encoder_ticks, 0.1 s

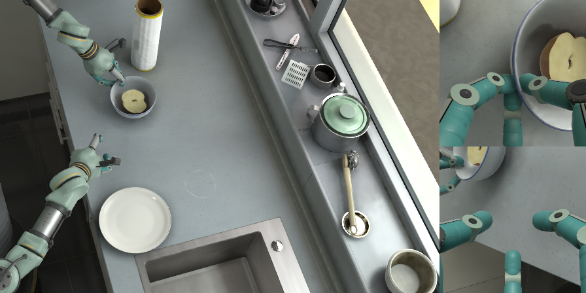R joints 72 -10 -86 84 -112 47 -23, 362 350 84, -14 80 -58, 10 -57 -82, 45, tips 0 -31 147, 26 15 147, -26 15 147. L joints 71 118 -94 126 -133 47 1, 286 597 55, 52 21 -83, 85 -25 47, 0, tips 0 15 144, 6 1 145, -3 -2 145. Torso joints 313. Camera 827 -434 1738, -9 51 -86, 89 43 16
2867,1932,1065,3002,778,2582,1782,45,0,-31,147,26,15,147,-26,15,147,2852,3388,978,3477,530,2583,2058,0,0,15,144,6,1,145,-3,-2,145,313

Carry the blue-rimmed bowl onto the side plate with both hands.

2867,1932,1065,3002,778,2581,1782,45,0,-31,147,26,16,147,-26,16,147,2829,3395,985,3465,602,2522,1972,25,0,-5,132,-24,14,118,25,15,118,313
